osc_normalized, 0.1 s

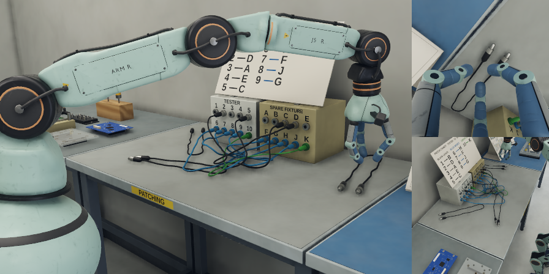R 582 -403 91, 10 0 -100, -23 97 -3, 27, tips 0 -22 147, 18 10 147, -19 11 147. Base. Camera -370 -846 415, 67 69 -26, 71 -70 -4

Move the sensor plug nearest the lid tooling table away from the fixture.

[0.003, -0.002, -0.007, 0.000, 0.000, 0.000, 0.62, 0.000, 0.000, 0.000, 0.000, 0.000, 0.000, 0.000, 0.000, 0.000, 0.000, 0.000, 0.000]
